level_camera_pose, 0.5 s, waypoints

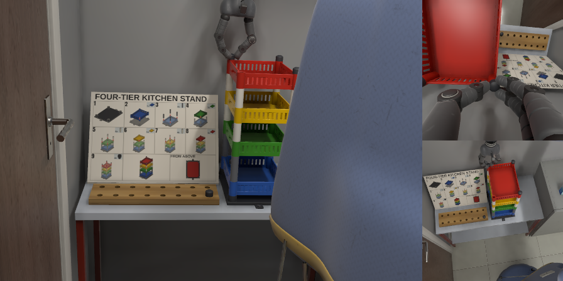R 79 221 1557, -6 100 -1, -99 -6 -9, 9, tips 0 -16 176, 15 15 178, -15 15 178. Camera 641, 2 31 95, 100 -5 0
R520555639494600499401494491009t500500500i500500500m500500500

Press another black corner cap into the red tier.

R520555639494600499401494491022t500493500i500508500m500508500
